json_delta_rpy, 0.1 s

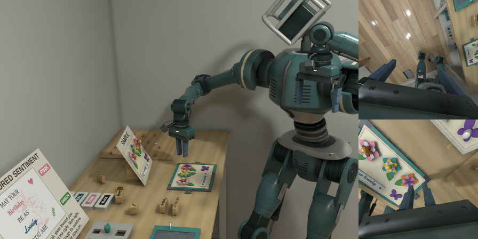R 341 -370 68, 0 0 -100, 11 -99 0, 23. L 318 239 408, 0 0 -100, 0 -100 0, 110. Base. Camera 1397 903 790, -60 -73 -33, -76 65 -4

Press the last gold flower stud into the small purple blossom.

{"right": {"position": {"x": -8.4, "y": -13.1, "z": -0.2}}}
